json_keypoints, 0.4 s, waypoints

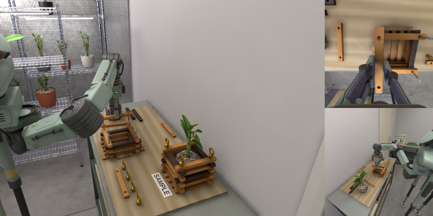R 589 58 983, 0 0 -100, 0 -100 0, 17. Base. Camera 396 -921 1454, 37 84 -41, 92 -39 2
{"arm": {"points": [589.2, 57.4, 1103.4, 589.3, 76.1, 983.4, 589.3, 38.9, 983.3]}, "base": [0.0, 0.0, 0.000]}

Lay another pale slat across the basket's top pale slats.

{"arm": {"points": [589.2, 57.2, 1089.8, 589.3, 72.0, 969.8, 589.3, 42.6, 969.8]}, "base": [0.0, -0.1, 0.000]}
